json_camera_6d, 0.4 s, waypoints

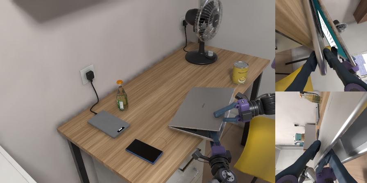R 326 102 1028, -96 24 15, 29 85 45, 5. L 301 180 1011, 7 -59 81, -7 -81 -58, 12. Camera 743, -8 -83 -56
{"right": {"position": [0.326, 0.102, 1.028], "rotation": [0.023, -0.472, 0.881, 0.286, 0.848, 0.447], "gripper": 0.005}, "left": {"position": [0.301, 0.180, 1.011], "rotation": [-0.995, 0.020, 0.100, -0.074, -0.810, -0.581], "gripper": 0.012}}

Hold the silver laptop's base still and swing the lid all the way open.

{"right": {"position": [0.324, 0.092, 1.018], "rotation": [0.022, -0.463, 0.886, 0.281, 0.853, 0.439], "gripper": 0.050}, "left": {"position": [0.302, 0.189, 1.016], "rotation": [-0.994, 0.025, 0.105, -0.080, -0.824, -0.561], "gripper": 0.000}}
